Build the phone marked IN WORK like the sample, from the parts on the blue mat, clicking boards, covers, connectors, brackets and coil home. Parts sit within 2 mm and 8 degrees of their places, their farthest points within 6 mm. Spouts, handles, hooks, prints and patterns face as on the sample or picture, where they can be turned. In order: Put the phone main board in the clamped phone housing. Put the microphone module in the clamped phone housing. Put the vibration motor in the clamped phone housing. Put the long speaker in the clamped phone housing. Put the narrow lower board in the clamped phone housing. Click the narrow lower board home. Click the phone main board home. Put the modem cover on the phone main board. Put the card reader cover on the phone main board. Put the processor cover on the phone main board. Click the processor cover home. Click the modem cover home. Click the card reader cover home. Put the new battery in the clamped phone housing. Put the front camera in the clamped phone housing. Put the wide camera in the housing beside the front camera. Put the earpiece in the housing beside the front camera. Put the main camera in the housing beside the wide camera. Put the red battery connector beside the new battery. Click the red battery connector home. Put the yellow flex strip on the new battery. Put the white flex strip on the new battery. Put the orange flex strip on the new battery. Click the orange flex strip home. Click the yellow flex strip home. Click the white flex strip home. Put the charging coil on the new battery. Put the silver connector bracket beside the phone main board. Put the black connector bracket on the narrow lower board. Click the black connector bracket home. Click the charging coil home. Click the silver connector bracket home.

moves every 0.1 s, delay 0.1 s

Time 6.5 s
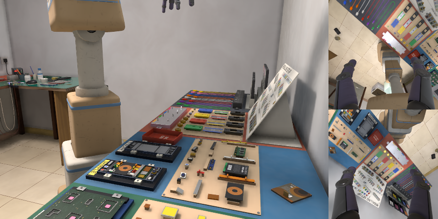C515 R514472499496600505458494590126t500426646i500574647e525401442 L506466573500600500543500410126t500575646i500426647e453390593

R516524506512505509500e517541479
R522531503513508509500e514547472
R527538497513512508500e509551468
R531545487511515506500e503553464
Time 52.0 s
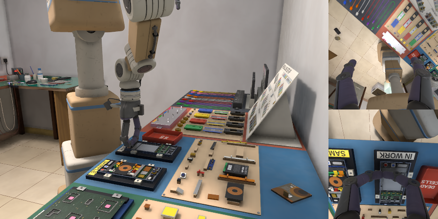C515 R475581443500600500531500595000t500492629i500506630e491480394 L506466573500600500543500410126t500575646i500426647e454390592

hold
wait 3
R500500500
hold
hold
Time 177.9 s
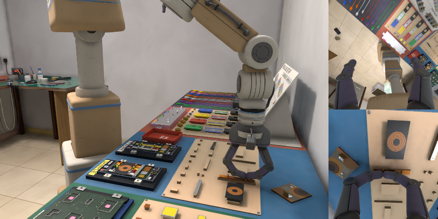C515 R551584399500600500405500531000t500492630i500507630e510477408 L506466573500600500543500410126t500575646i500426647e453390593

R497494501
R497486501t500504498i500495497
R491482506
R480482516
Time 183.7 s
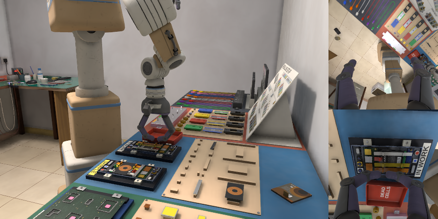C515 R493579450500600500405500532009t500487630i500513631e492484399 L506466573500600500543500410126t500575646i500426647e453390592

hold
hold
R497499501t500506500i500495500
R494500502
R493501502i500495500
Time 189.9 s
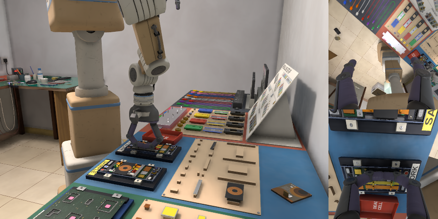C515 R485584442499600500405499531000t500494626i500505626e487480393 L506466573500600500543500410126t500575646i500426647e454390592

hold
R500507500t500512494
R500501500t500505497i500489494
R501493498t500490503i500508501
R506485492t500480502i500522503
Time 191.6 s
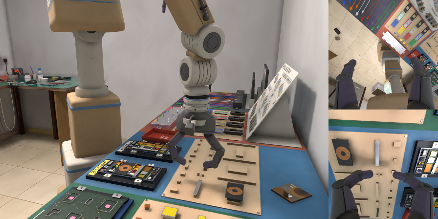C515 R523577396500600500405500531041t500470630i500528630e496459385 L506466573500600500543500410126t500575646i500426647e453390593

R529498462
R527499466
R523498471499499499500
R516498479
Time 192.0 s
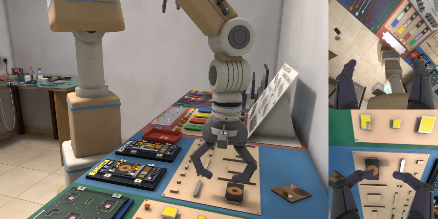C515 R535577382500600501405500530041t500470630i500528630e499465390 L506466573500600500543500410126t500575646i500426647e453390593

R510498485499500500500
R504498492
hold
hold
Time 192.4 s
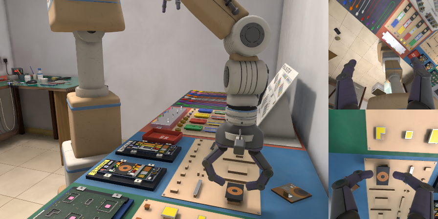C515 R538577378500600500405500530041t500470630i500528630e501467393 L506466573500600500543500410126t500575646i500426647e453390593

hold
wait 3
R497497501
hold
R498498501
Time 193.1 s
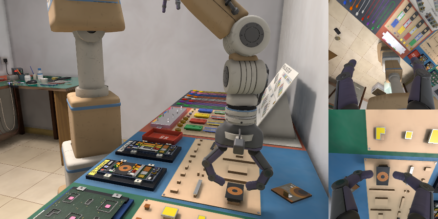C515 R538577378500600500405500530041t500470630i500528630e501467392 L506466573500600500543500410126t500575646i500426647e453390593

hold
R498499501
R498505501
R498513501
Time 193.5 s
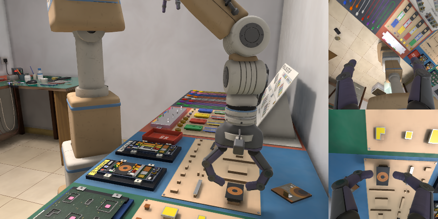C515 R538578378500600500405500530041t500470630i500528630e501469393 L506466573500600500543500410126t500575646i500426647e453390593

R498516502
R498514501
R498507500
R498501501
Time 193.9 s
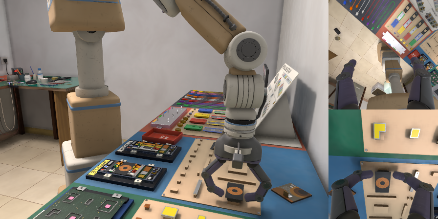C515 R538585378500600500405500530041t500470630i500528630e504476401 L506466573500600500543500410126t500575646i500426647e453390593

hold
hold
R498497501t500508500i500495500
hold
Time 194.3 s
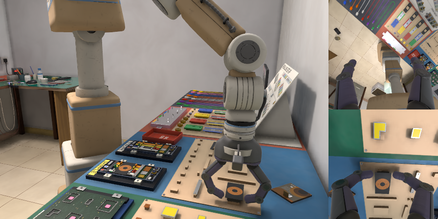C515 R538585378500600500405500530039t500472630i500527630e504476401 L506466573500600500543500410126t500575646i500426647e453390593

Rt500506500
Ri500495500
Rt500497500i500499500
R498497501
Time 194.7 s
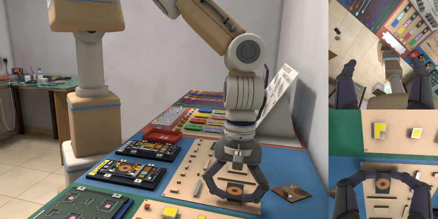C515 R538585378500600500405500530030t500477630i500523631e504476400 L506466573500600500543500410126t500575646i500426647e453390593

Rt500500499i500498499
hold
hold
Rt500501500
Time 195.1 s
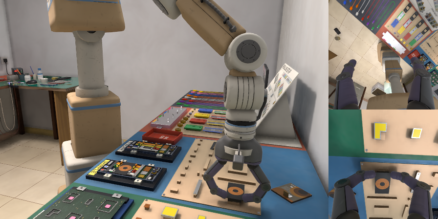C515 R538585378500600500405500530030t500476629i500522630e504476401 L506466573500600500543500410126t500575646i500426647e453390593

R497497502
hold
hold
hold
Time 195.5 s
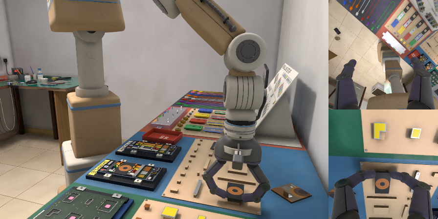C515 R538584378500600500405500530030t500476630i500522630e504475400 L506466573500600500543500410126t500575646i500426647e453390593

R497490502
R496484503
R488481510
R480482521
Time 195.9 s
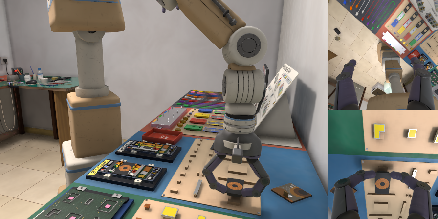C515 R536580379500600500405500530030t500476630i500522630e500469393 L506466573500600500543500410126t500575646i500426647e453390593

R473486531
R468493538
R465497542
R464498542
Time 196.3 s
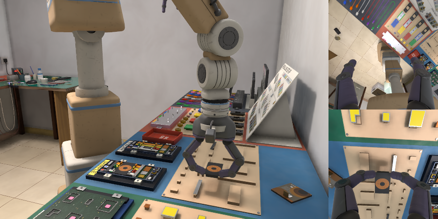C515 R524577394500600499405500530030t500476630i500522630e495459385 L506466573500600500543500410126t500575646i500426647e453390593

R465498540
R465499539501500500500
R464499541
R465499540
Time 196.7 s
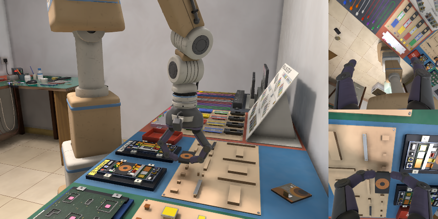C515 R509577411500600500405500530030t500476630i500522630e493459384 L506466573500600500543500410126t500575646i500426647e453390593

R466498540
R465499540
R465499539
R465499539
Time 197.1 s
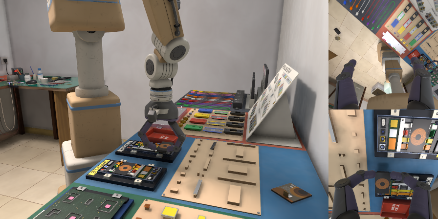C515 R494577427500600500405500530030t500476630i500522630e490467386 L506466573500600500543500410126t500575646i500426647e453390593

R470501535
R474503530
R485507518
R493510508
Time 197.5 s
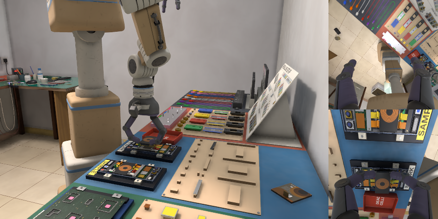C515 R484579439500600500405500530030t500476630i500522630e486477390 L506466573500600500543500410126t500575646i500426647e453390592

R497507502
hold
hold
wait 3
R500500500
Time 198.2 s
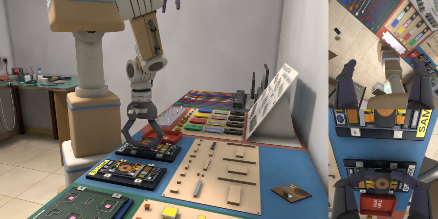C515 R484581440500600500405500530030t500476630i500522630e485478390 L506466573500600500543500410126t500575646i500426647e453390593

hold
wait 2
R499499500
R499501500
R499502500500499500500
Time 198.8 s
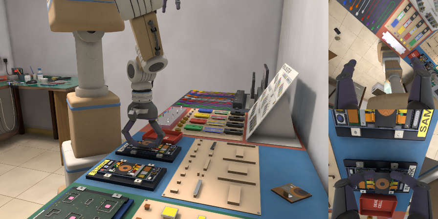C515 R484581439500600500405500530030t500476630i500522630e485478391 L506466573500600500543500410126t500575646i500426647e453390592

R499503501
R499503501
R499503500
R499502500
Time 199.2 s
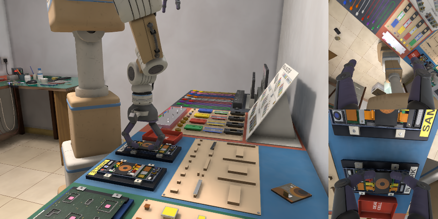C515 R484583440500600500404500529030t500476630i500522630e485479391 L506466573500600500543500410126t500575646i500426647e453390592

R499501500
hold
hold
Ri500499500
